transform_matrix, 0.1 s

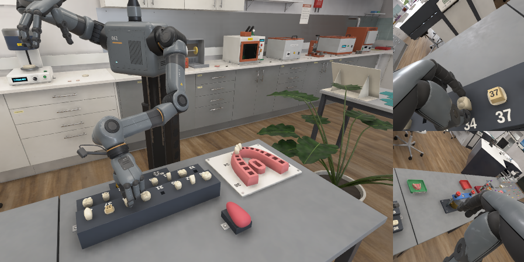R 535 67 512, 0 0 -100, 100 0 0, 96, tips 17 -13 122, 29 106 123, 6 107 125, -18 107 121. L 623 367 81, -1 0 -100, -36 -93 0, 11, tips 17 -27 124, 25 -65 125, 6 -44 75, -13 -40 67. Base. Camera 1012 770 571, -82 -37 -44, -42 91 1
right matrix: 0.000 1.000 0.000 0.535 1.000 0.000 0.000 0.067 0.000 0.000 -1.000 0.512; gripper: 0.096; thumb: 0.017 -0.013 0.122; index: 0.029 0.106 0.123; middle: 0.006 0.107 0.125; ring: -0.018 0.107 0.121
left matrix: 0.934 -0.356 -0.006 0.623 -0.356 -0.934 0.003 0.367 -0.007 -0.001 -1.000 0.081; gripper: 0.011; thumb: 0.017 -0.027 0.124; index: 0.025 -0.065 0.125; middle: 0.006 -0.044 0.075; ring: -0.013 -0.040 0.067
base: 0.000 0.000 0.000

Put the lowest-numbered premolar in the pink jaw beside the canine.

left matrix: 0.934 -0.356 -0.005 0.623 -0.356 -0.934 0.003 0.366 -0.006 -0.001 -1.000 0.079; gripper: 0.004; thumb: 0.017 -0.032 0.124; index: 0.024 -0.059 0.125
